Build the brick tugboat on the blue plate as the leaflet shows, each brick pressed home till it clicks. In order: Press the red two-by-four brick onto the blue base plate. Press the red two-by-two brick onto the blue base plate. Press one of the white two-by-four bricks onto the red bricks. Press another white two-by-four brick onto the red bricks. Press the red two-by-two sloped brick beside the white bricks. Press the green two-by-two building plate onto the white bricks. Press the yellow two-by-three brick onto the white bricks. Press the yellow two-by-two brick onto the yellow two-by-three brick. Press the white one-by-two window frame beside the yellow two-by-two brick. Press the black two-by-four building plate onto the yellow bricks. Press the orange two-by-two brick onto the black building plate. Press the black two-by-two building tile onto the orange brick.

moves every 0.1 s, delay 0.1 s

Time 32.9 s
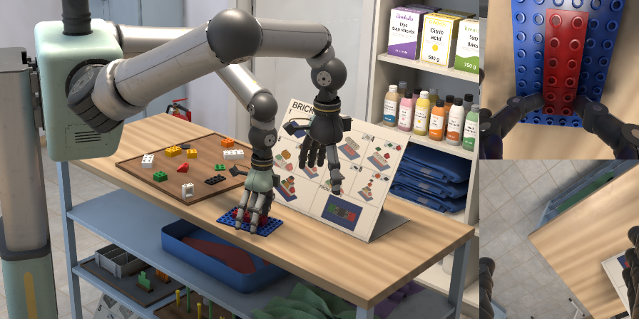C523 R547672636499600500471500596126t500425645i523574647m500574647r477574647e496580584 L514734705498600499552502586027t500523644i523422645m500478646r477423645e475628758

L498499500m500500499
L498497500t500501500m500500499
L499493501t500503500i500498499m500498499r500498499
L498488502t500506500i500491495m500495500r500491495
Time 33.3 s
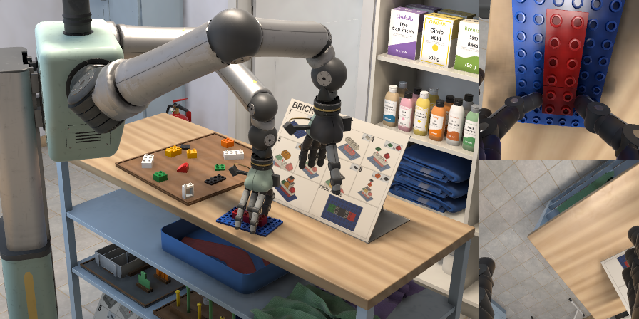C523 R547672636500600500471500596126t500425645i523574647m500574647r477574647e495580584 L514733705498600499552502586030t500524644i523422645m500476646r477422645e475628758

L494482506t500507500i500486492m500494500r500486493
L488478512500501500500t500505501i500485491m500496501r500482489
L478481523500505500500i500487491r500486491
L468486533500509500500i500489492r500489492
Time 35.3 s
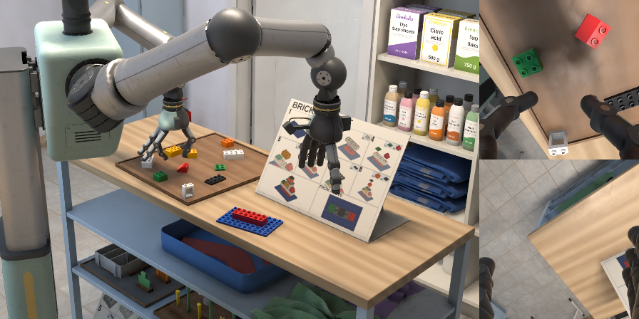C523 R546672636500600500471500596126t500425645i523574647m500574647r477574647e496580584 L446718778500600500596500527042t500531645i523399631m500471647r477402633e390620817

L463497537500513500500
L464497537500512500500r500494494e440518487
L465501536501511500500e451508486
L468506533501511501500e463498487
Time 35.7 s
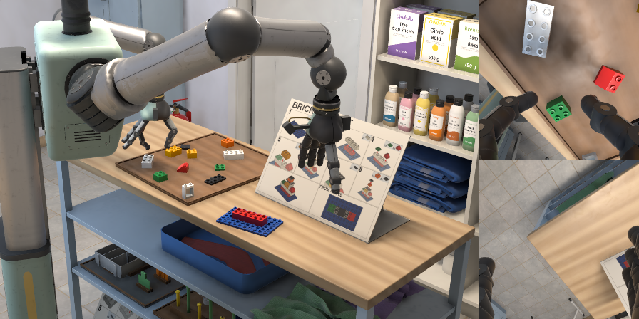C523 R546672636500600500471500596126t500425645i523574647m500574647r477574647e496580584 L430717794501600499600499509042t500531645i523399631m500471647r477401633e362627811

L478512523501508501500r500496496e480493493
L490514512501505500500e493496497
L496510504e500498501
L499503500e501501500
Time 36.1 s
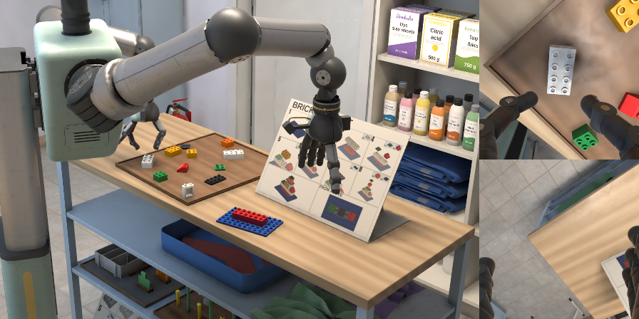C523 R547672636500600500471500596126t500425645i523574647m500574647r477574647e496580585 L424723801500600499600500500042t500531645i523399631m500471647r477401633e356625809

Le501500501
Lr500496496
hold
hold
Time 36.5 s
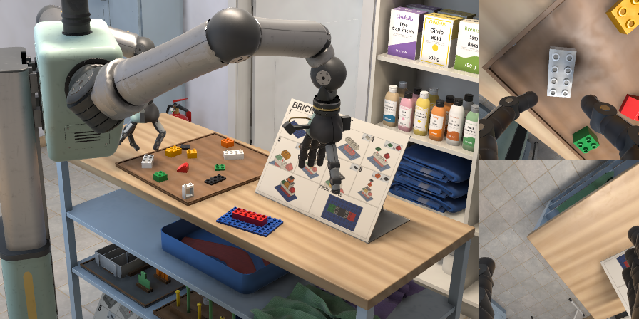C523 R546672636500600500471500596126t500425645i523574647m500574647r477574647e496580584 L424723801500600500600500500042t500531645i523399631m500471647r477402633e356625809

hold
L500499499r500496496
L500499498
L500499498
hold
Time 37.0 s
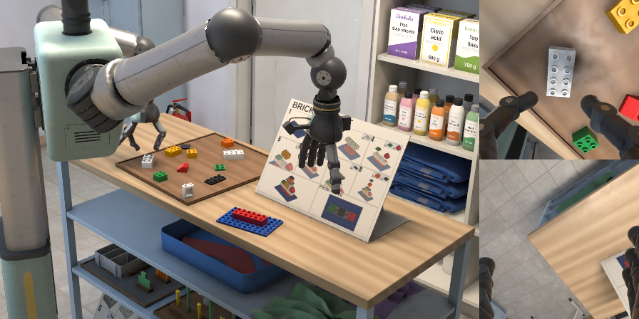C523 R546672636500600500471500596126t500425645i523574647m500574647r477574647e496580585 L424723801500600500600500500042t500531645i523399631m500471647r477402633e357625809

Lr500496496
hold
L499506500
L499518501
L500524502500501500500r500496496
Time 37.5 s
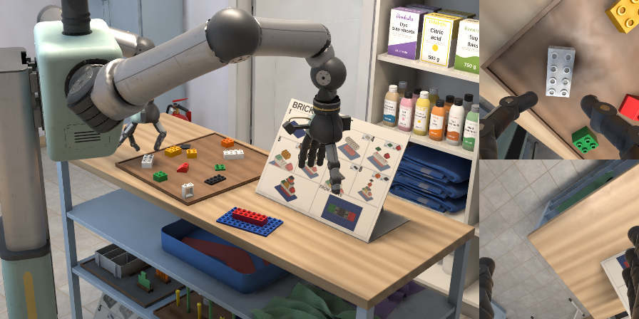C523 R546672636500600500471500596126t500425645i523574647m500574647r477574647e496580584 L424725801500600500600500500042t500531645i523399631m500471647r477402633e358625810

L500522501
L499515500t500496500i500498498m500504500r500495496
L499508499t500493500m500506500
L499503499t500490500
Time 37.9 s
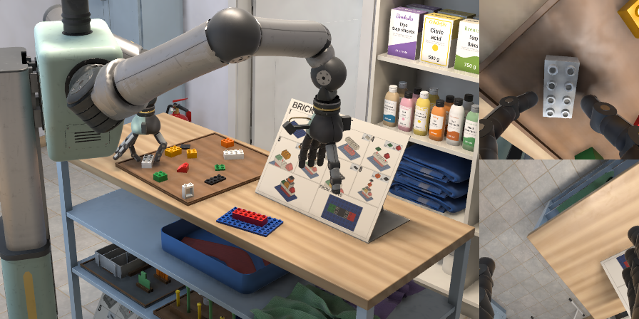C523 R547672636500600500471500596126t500425645i523574647m500574647r477574647e496580584 L424734802499600500600501499037t500528645i523399631m500474647r477400632e361625811

Lt500495500i500498498m500506500
Lt500495500m500506500
Lt500493498i500499499m500512496
Lt500483493i500501501m500527488r500502502
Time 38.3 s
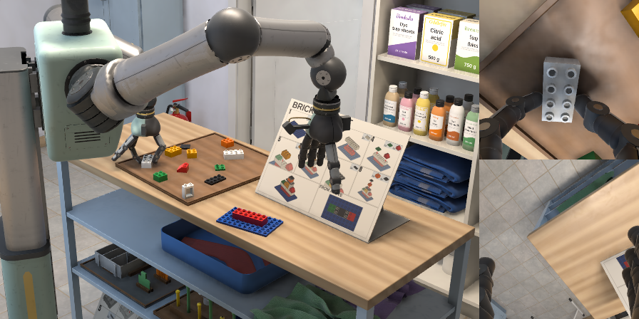C523 R546672636500600500471500596126t500425645i523574647m500574647r477574647e496580584 L424734802499600500600501499028t500524645i523400631m500477647r477398630e361625811

L501492498t500475489i500505504m500536481r500506505
L502480496t500477490i500507505m500533484r500508507
L508472488500497499500t500477490i500507505m500534483r500508506
L519471475500492500500t500477490i500507505m500535483r500507505
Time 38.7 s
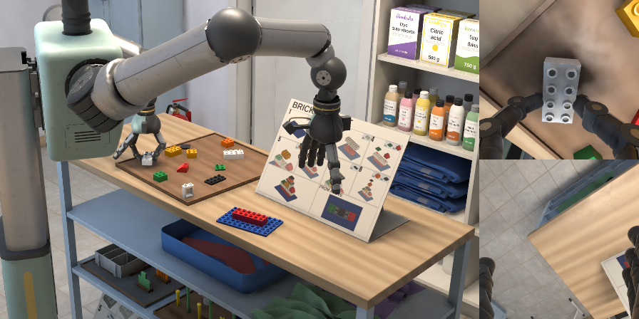C523 R546672636500600500471500596126t500425645i523574647m500574647r477574647e496580584 L425729801500600500600500500025t500522644i523406636m500479646r477404635e360625811

L528477466500488500500i500507504
L533487462500487500500i500507504m500535482r500501501
L534495459500487501500i500506503
L534498459500487500500i500507503
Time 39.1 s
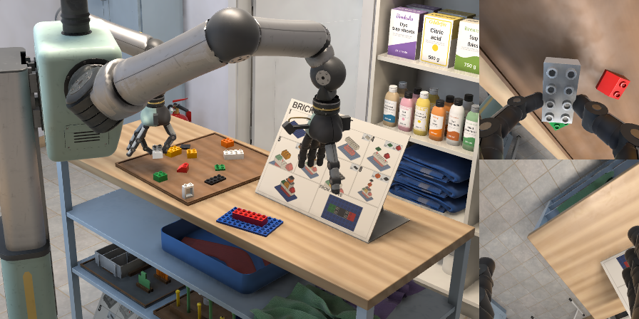C523 R547672636500600500471500596126t500425645i523574647m500574647r477574647e496580585 L438721786500600500598500517025t500522644i523414641m500479646r477413641e379625816

Re501501501 L534498458500487500500e567498504
L533498458499486500500i500506503e569495498
L533498459499486500500
L533498459500487500500e568494487
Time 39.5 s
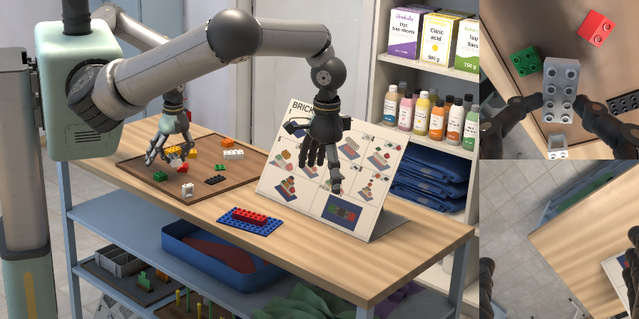C523 R546672636500600500471500596126t500425645i523574647m500574647r477574647e496580584 L455720766500600500592500539025t500522644i523421645m500479646r477411640e408624816

L534498458500487500500e568491481
Re501499502 L535498459500486500500e564486475
L534498459499486500500e559489470
L533498460499487500500e550495470
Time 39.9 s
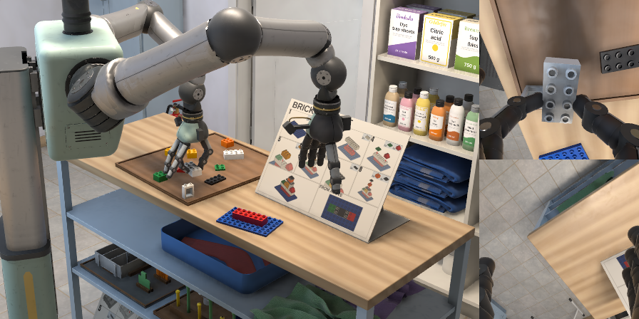C523 R547672636500600500471500596126t500425645i523574647m500574647r477574647e496580584 L471720749499600501582500557025t500522644i523422645m500479646r477411640e436619805

L533498459500487500500e548498467
L533498459500487500500e546492462
L534498459500487499500e542493459
L534499460500487499500e536499460
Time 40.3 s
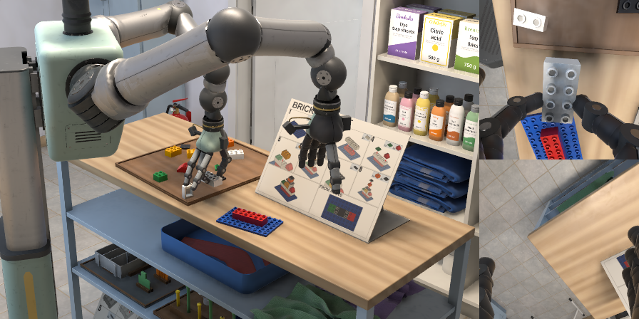C523 R547672636500600500471500596126t500425645i523574647m500574647r477574647e495580584 L484719733499600501571500571025t500522644i523422645m500479646r477411640e457617789

L533501461499487500500
L531504464499488500500
L524510471500490500500
L514514482500493499500
